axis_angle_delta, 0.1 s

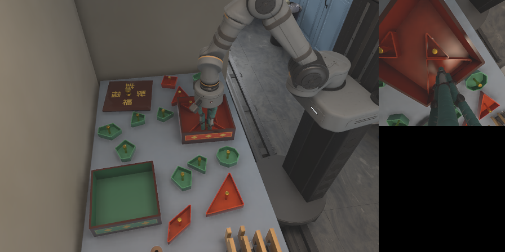R 489 -48 52, 0 1 -100, -98 21 1, 17. Base. Camera 792 654 856, -22 -65 -73, -95 31 0

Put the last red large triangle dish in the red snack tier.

position: 0.0 0.0 0.5; gripper: 2.8
base: 0.0 0.0 0.0
